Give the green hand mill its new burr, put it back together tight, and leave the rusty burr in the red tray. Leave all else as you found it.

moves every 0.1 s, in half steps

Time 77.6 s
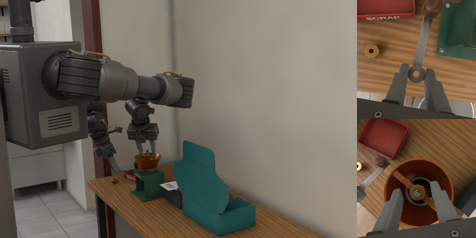C511 R464621695509589545598500482040e496549617 L430643709532593515540500409024e367541732

R500530498 L498596500e503568486
R500514498 L500578500e507552486
L500558500e505540488
L502536498e502526492
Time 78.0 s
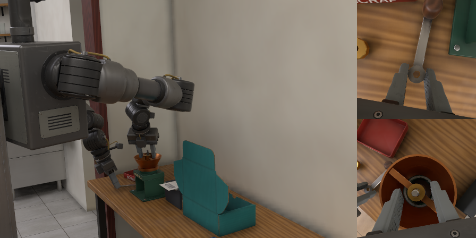C511 R464624695509589546598500482040e496552616 L430659709533593515540500409024e367553730

L500524498
hold
L500504500
hold
R500500500500500500460
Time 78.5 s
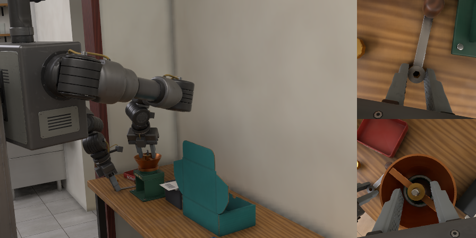C511 R464623695509589546598500482040e496552616 L430661709533593515540500408024e367555729

hold
hold
hold
R500500500
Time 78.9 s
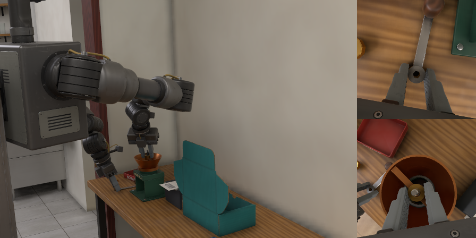C511 R464623695509589546598500482023e496552616 L430661709533593515540500408024e368555729

hold
hold
hold
L500502500500500500518
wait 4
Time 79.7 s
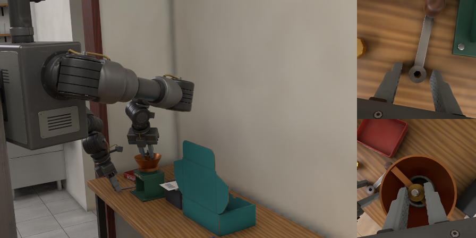C511 R464623695509589546598499481023e496552616 L430661709533593515540500408042e367555729

hold
R500492500
R500482500
R500462500
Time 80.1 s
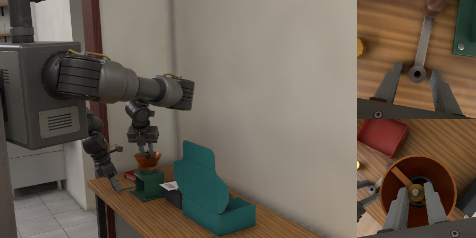C511 R464621695509589546598500482023e496551616 L430661709533593515540500408042e367555729

R500442500
R500428500 L502494498
R500424500e508436508 L502484498
R500426496e508416508 L502462498500498500492
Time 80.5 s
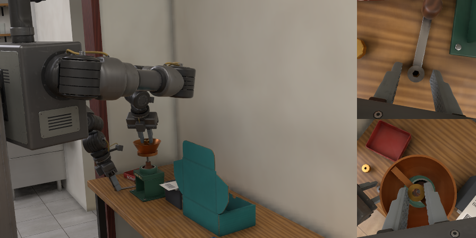C511 R464606695509588546598500482023e498542618 L430659709533593515540500408042e367554729

R500432490e512412503 L502436498
R501454472500502500500e514422495 L508418494502500500500
R502484450500506500500e521456485 L520406493502500498500
R506512428500510500500e525480477 L533406486
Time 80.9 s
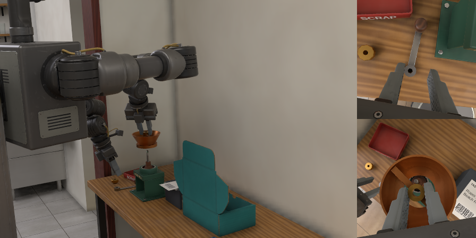C511 R464599687510588546598500479023e500527616 L433641708534593516541500409034e368544732

R508530412500510502500e531486474 L547406480502500498500
R509540402500510500500e530496469 L557416475502500496500
R507540400500512500500e523496477 L566424471502498496500
R505542400498512500500e517500479 L574430470502498494500
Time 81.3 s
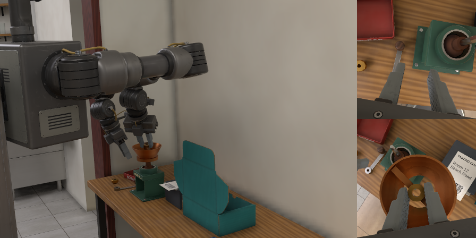C511 R466606670513588545596500472023e506525610 L443625703536592517541500409034e379531730

R509544402498512500500e517508483 L576438468502500494500
R513546405500512500500e513500487 L576442470502500494500
R517552409500512500500e511512487 L568454469502500496500
R522556413498512500500e519534479 L557472475502500496500
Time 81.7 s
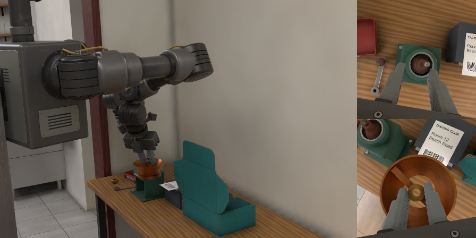C511 R468616650517588544593500463023e510526607 L459613697540590518541500409034e393523724

R528562415498512500500e526556465 L539504482
R534562422500512500500e532560452 L522534491500498498500
R538568426500512500500e540576430 L510558496
R539572438500512500500e541584410 L502566502500500498500
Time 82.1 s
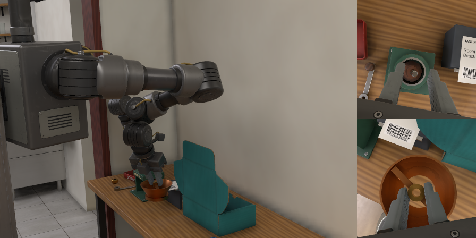C511 R476632631521588542589500454023e516540596 L465621694541589519542500409034e398528720

R535580448500510500500e535588398 L498566500
R526576463500506500500 L498554500
R513562481 L498536498
R504544494 L498518500
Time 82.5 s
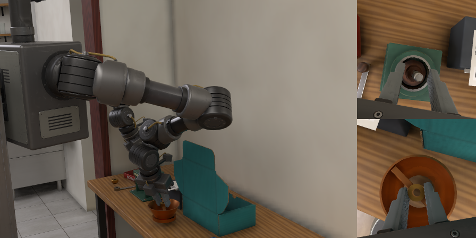C511 R481647625523589541587500451023e522556578 L465631694541589519542500409034e398537720

R500530500500500500500
R498516502
hold
L500500500
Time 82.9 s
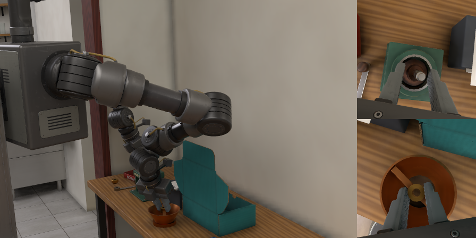C511 R481650625523588541587500451023e521560574 L464631694541589519542500409034e398538720

R500502500
L500500500500500500466
hold
hold
hold
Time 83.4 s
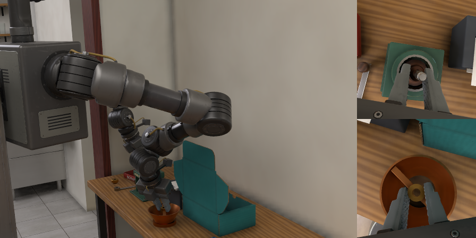C511 R481650625523588541587500451023e521560574 L464631695541589519542500409020e398538720

hold
hold
hold
hold
R500500500
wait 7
R500500500500500500517
hold
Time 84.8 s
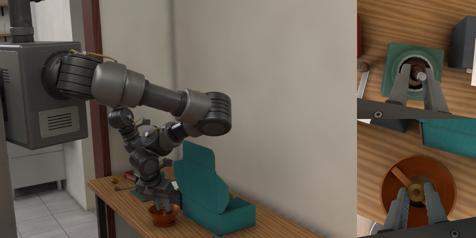C511 R481650625523588541587500451023e521560574 L464631695541589519542500409019e398538720

hold
hold
R500498498 L502498498
R500488498 L502486498
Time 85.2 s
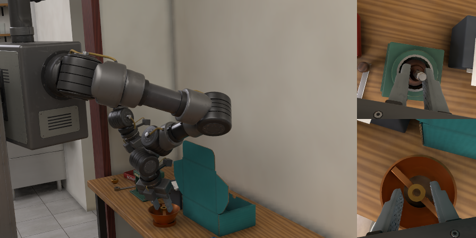C511 R481650625523588541587500451040e521560574 L464631695541589519542500409019e398538720

R500476498500502500494 L502472498
R504456492500504500500 L502454498
R511446479500508500500 L502444498
R526460455500516502500 L502440496
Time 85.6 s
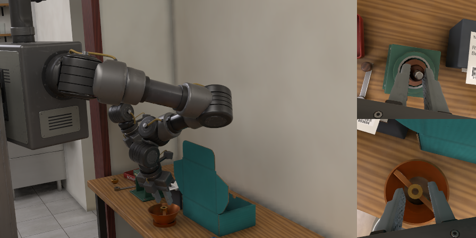C511 R482642623524588540586500448034e522554578 L464625695540589519542500409019e398533721

R541480432498526502500 L500432496
R552494416498532502500e516476459 L500434496
R556498411498534502500 L500436496
R557502407498536502500 L500440496
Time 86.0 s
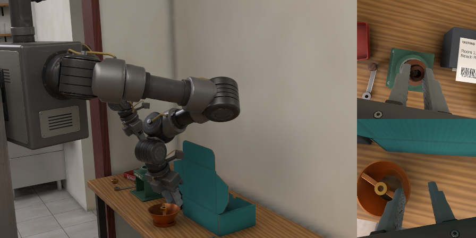C511 R492639608530589533573501431034e527549568 L464614695541589519542500409019e397524721

R557502407498538502500 L500440498
R557502407498536502500 L500440502
R557502405498536502500 L493450512502498500500
R555502409498536500500 L490490532500494500500e482486509
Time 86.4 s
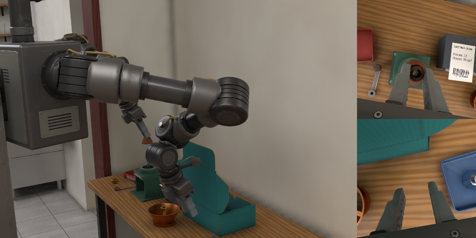C511 R503639590536590524555501416034e530547544 L464603695542589519542500409019e395516722

R554500413498536500500 L485520551500490500500
R552500418498534502500e489478389 L480544573500486500500
R546500428498528502500e485478403 L476556583500486500500
R533500448500520500500e485484435 L474562587500484500500
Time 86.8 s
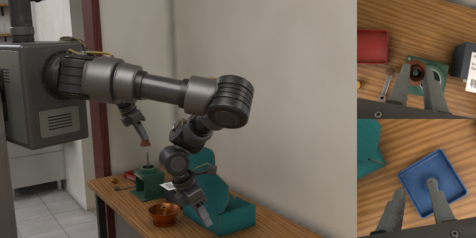C511 R515640571540591513530500405034e528543522 L461610709539589523550500413019e388521726

R518500467500512500500e490492461 L472562589500484500500
R509500484 L474562587500484498500
L474564589500484498500
L474562587502484500500
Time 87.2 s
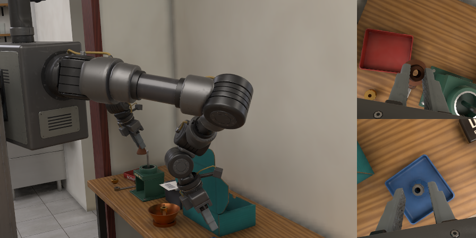C511 R518640566540591511524501403034e526541517 L456621725537589527559500419019e379531730

L474562585502484500500
L479566567500484500500
L484568549500486500500
L493554524500490500500
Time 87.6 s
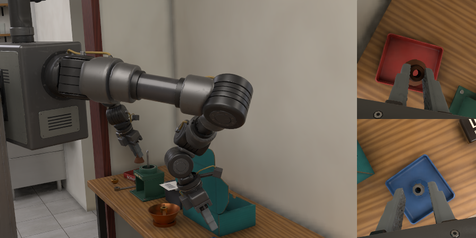C511 R518640566540591511525500403034e526541517 L450637742533589531569500427019e376541730

L498536510502494500500e512520493
L500514500
L500502498500498498500
L498498498
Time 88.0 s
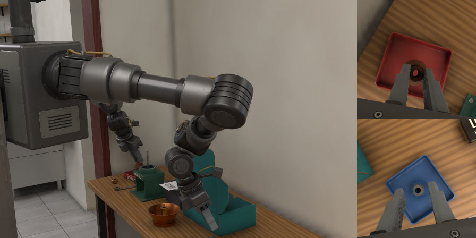C511 R518640566540591511525500403034e526541517 L450642744532589533571501429019e378543729

L498498498500500500500
R498502502
R500508502
R500518502 L500502500
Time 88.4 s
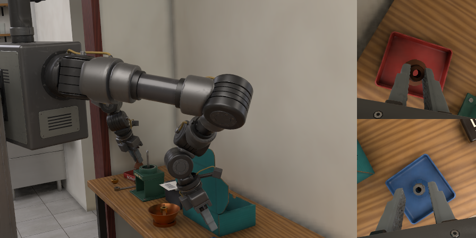C511 R518640567540591511525500403034e526542517 L450642743532589533571501429019e377543729

R498534502 L500514500
R498548502 L500528500
R500550500 L500544500
R500542500500500500500 L500550500
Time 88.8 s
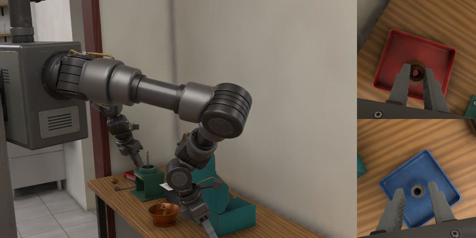C511 R518649567540591510524500403034e525548517 L450648744532589533571501429019e379547728

R500530500 L498542498
R500518502 L498524500
R498508500 L500508500
R498502500
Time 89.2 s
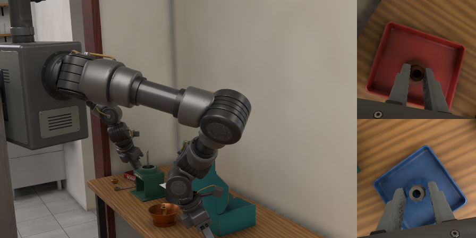C511 R518654567540591510525500403034e524550517 L450654744532589533571500429019e379552726

hold
R500500500500500500466 L500502500500500500515
hold
hold
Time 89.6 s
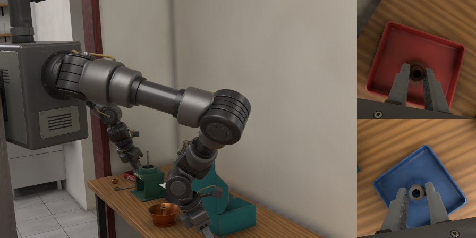C511 R518654567540591510524500403019e524550517 L450654744532589533571500429028e379552726

hold
hold
hold
R500486500 L500488498
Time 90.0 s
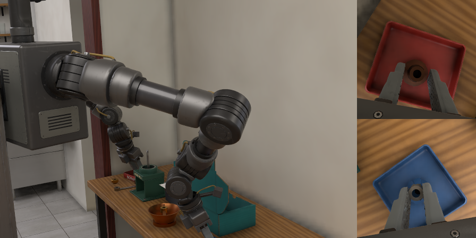C511 R518654567540591510524500403019e524550517 L450654744532589533571501429034e379552726

R498470502 L498476498500500500508
R494448508500498500500e511470515 L496458498500502500500
R487434517500496500500 L492448492498504500500
R470434543500488500500 L483454473498508502500
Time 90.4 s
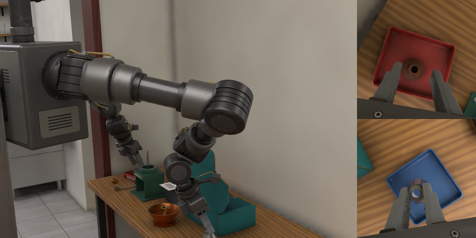C511 R516643569540591512527501404019e526545520 L449645742533589532569500428042e377547729

R455446566498482500500 L472474453498514504500
R446456581498478500500 L461494434496520506500e475482511
R442462587498476500500e508476703 L452506424496524506500e474490509
R437462591500476500500e485454722 L448510415496526506500e474498507
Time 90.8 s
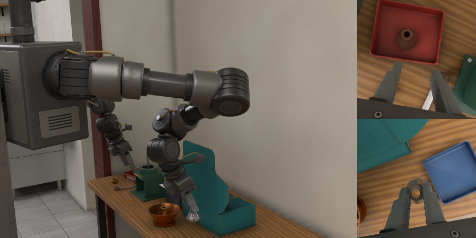C511 R504634586537591518543501409019e531541552 L440644727534591525558501418042e372543731

R440460589500476498500e463434720 L448510413496526506500e478502507
R442460589498474498500e447438686 L452508420496526506500
R444462589498474500500e445448633 L457508430496522506500
R447464594500474500500e449456596 L471506448496516504500
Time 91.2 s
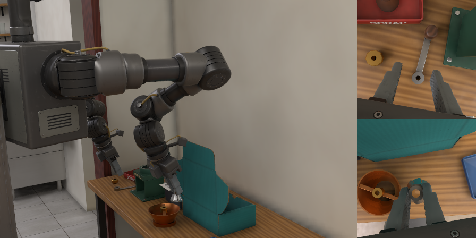C511 R492626606534591524558500419019e521529590 L431646711534593516543500410042e368543732

R451466594502474500500e456458570 L484504467498508502500
R455466596502474500500 L493502486498504502500
R457466598500476502500
R459464600500476502500
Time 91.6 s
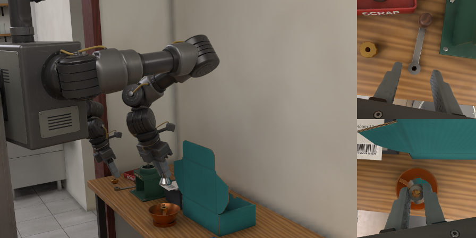C511 R482619626528591529572500431019e513521602 L430646709533593514540500408042e367544732

R461466602502474500500
R465468602502474500500 L500498498
R469468601500474500500e483478517
R475468603502474500500e483482517
